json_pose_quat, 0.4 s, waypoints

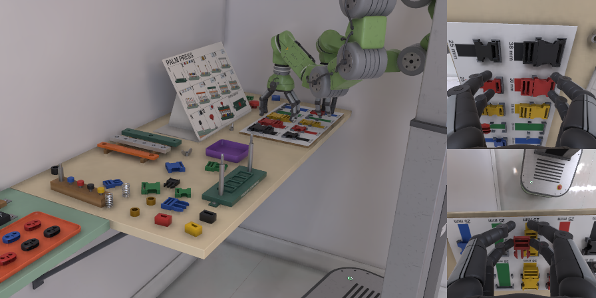R 351 -181 65, -7 -1 -100, -19 98 0, 18, tips 18 -17 147, 18 17 147, -18 21 147, -18 -20 147. L 458 -23 67, 0 0 -100, 98 19 0, 99, tips 18 58 147, 18 -57 147, -18 -57 147, -18 58 147. Base. Camera -516 1560 657, 57 -74 -37, -78 -62 4
{"right": {"position": [0.351, -0.181, 0.065], "rotation": [0.035, 0.094, -0.995, 0.002], "gripper": 0.018, "thumb": [0.018, -0.017, 0.147], "index": [0.018, 0.017, 0.147], "middle": [-0.018, 0.021, 0.147], "ring": [-0.018, -0.020, 0.147]}, "left": {"position": [0.458, -0.023, 0.067], "rotation": [0.000, 0.637, 0.770, -0.001], "gripper": 0.099, "thumb": [0.018, 0.058, 0.147], "index": [0.018, -0.057, 0.147], "middle": [-0.018, -0.057, 0.147], "ring": [-0.018, 0.058, 0.147]}, "base": [0.000, 0.000, 0.000]}

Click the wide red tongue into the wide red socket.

{"right": {"position": [0.346, -0.167, 0.066], "rotation": [0.034, 0.094, -0.995, 0.002], "gripper": 0.025, "thumb": [0.018, -0.021, 0.147], "index": [0.018, 0.021, 0.147], "middle": [-0.018, -0.004, 0.136], "ring": [-0.018, 0.004, 0.136]}, "left": {"position": [0.466, -0.026, 0.067], "gripper": 0.100, "index": [0.018, -0.058, 0.147], "middle": [-0.018, -0.058, 0.147], "ring": [-0.018, 0.057, 0.147]}}
